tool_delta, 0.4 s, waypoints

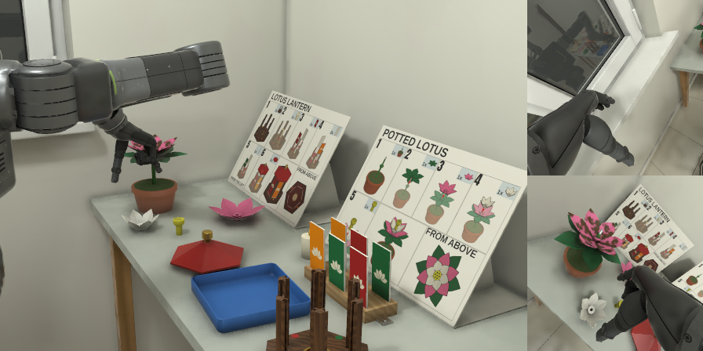R -300 448 1457, 0 100 0, 76 0 65, 72, tips 15 -12 123, 15 105 124, 6 44 74, -10 40 66, -22 39 59. L -796 235 1377, 0 100 0, 0 0 -100, 96, tips 15 12 123, 21 -106 124, 4 -106 125, -13 -107 122, -28 -104 102. Camera 591, 0 30 95, 100 0 0

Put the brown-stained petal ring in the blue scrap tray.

R534534396500500478499t500500500i500500500m500500500r500500500l500501500 L500500500500500500500
